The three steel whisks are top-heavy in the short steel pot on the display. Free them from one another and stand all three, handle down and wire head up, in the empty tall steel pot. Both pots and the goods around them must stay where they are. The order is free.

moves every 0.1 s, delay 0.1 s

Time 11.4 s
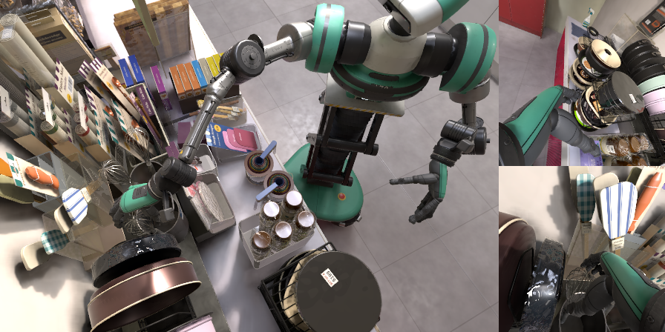C564 R428706304484594471402482495080t515499624i520594625m504594626r487594622l473594607e495657397 L607705321416546472454466582096t515512623i521394624m504394625r487393622l472396602e688735385

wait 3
R501495502t500497500i501503500m500503499r500503500l499504498
R502489504
R504478507
R505469510500501500500
R504463516500503500500
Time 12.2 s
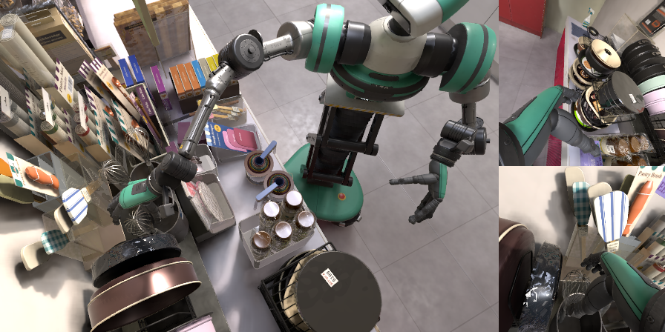C564 R429700306484594470402482496085t515497624i521597625m504597625r487597622l473594607e495655399 L606705321416546472454466582096t515512623i521394624m504394625r487393622l472396602e688735385

R501464522500506500500
R495472526499511501500
R490483529499515501500
R485492531499517501500
R484496530499518501500
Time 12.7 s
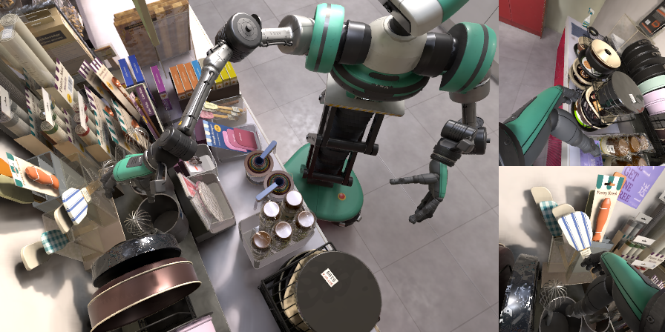C564 R427686318478594473403481513085t515497624i521597625m504597625r487597622l473594607e493647408 L607705321416546472454466582096t515512623i521394624m504394625r487393622l472396602e688735385

R483497530499518502500
R483497531499519502500
R483497531499519502500
R484498531498519501500
R484499530498518501500
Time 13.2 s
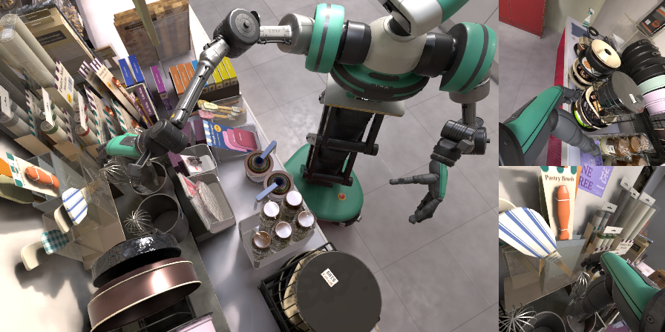C564 R418685333467592479412478543085t515497624i521597625m504597625r487597622l473594607e492646410 L607705321416546472454466582096t515512623i521394624m504394625r487393622l472396602e688735385

R484500528499516501500
R484505521500513501500
R486511515500510501500
R489513507500506501500
R493511502
